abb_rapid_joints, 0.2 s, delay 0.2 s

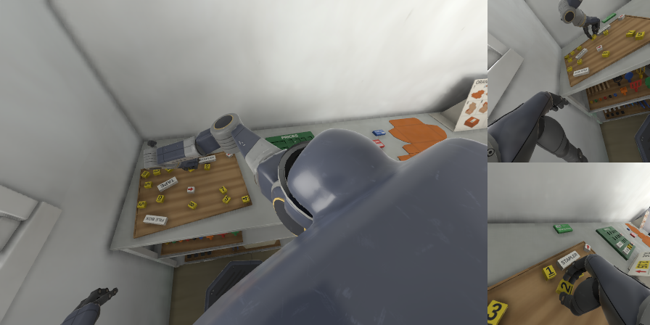R joints 12 72 -106 47 54 -87 143, 605 -219 60, 17 -1 -99, -6 -100 0, 20, tips 16 30 124, 23 66 125, 6 65 125, -10 40 59, -21 39 54. L joints 23 -27 5 142 28 -87 -40, 280 212 153, 0 0 -100, -94 33 0, 96, tips 15 12 123, 21 -106 124, 4 -106 125, -13 -107 122, -28 -104 102. Torso joints 632. Base. Head -47 52. Camera 85 -54 707, 42 -45 -79, -73 -69 0
T_ROB_R: MoveAbsJ [12.2,71.7,-106.2,47.3,54.0,-87.2,143.0], vmax, fine, tool0;
T_ROB_R: g_MoveTo 20.1;
T_ROB_R: Set_thumb [15.6,30.2,123.7];
T_ROB_R: Set_index [23.4,65.5,125.1];
T_ROB_R: Set_middle [6.4,65.1,125.2];
T_ROB_R: Set_ring [-9.6,40.2,59.0];
T_ROB_R: Set_little [-21.0,39.2,53.6];
T_ROB_L: MoveAbsJ [22.6,-27.1,4.6,142.3,27.6,-87.3,-39.8], vmax, fine, tool0;
T_ROB_L: g_MoveTo 96.0;
T_ROB_L: Set_thumb [15.0,12.0,123.1];
T_ROB_L: Set_index [21.1,-105.7,124.2];
T_ROB_L: Set_middle [4.0,-106.2,125.3];
T_ROB_L: Set_ring [-12.6,-106.9,121.5];
T_ROB_L: Set_little [-28.2,-104.4,102.2];
Set_torso [632.3];
Set_base [0.0,0.0,0.0];
Set_head [-46.7,52.0];

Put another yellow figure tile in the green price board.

T_ROB_R: MoveAbsJ [32.1,75.1,-111.5,67.1,53.3,-89.0,148.4], vmax, fine, tool0;
T_ROB_R: g_MoveTo 5.9;
T_ROB_R: Set_thumb [16.5,46.0,118.7];
T_ROB_R: Set_index [22.4,56.0,122.5];
T_ROB_R: Set_middle [5.5,55.6,121.6];
T_ROB_R: Set_ring [-10.1,41.6,56.3];
T_ROB_R: Set_little [-21.2,40.7,51.4];
T_ROB_L: MoveAbsJ [22.6,-27.1,4.7,142.2,27.6,-87.3,-39.8], vmax, fine, tool0;
Set_head [-46.6,52.0];
